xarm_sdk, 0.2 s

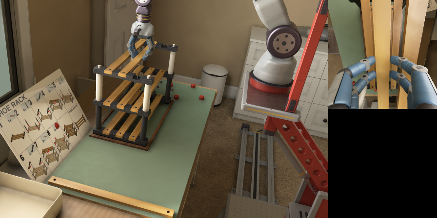R 727 10 329, 0 0 -100, 100 1 0, 28, tips 19 -21 146, 18 23 146, -18 23 147, -18 -21 147. Base. Camera 331 1356 855, 17 -86 -49, -96 -25 11
arm.set_servo_cartesian([727.5, 10.3, 329.1, -179.7, 0.3, 90.3])
arm.set_gripper_position(188)
arm.move_thumb(18.7, -21.1, 146.5)
arm.move_index(18.4, 22.9, 146.3)
arm.move_middle(-18.4, 22.6, 146.6)
arm.move_ring(-18.4, -21.5, 146.7)
base.move(0.0, 0.0, 0.0)

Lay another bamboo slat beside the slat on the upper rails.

arm.set_servo_cartesian([727.5, 10.3, 330.5, -179.7, 0.3, 90.3])
arm.set_gripper_position(189)
arm.move_thumb(18.7, -21.5, 146.0)
arm.move_index(18.4, 23.3, 145.8)
arm.move_middle(-18.4, 23.0, 146.0)
arm.move_ring(-18.4, -21.9, 146.2)
base.move(0.0, -0.2, 0.0)
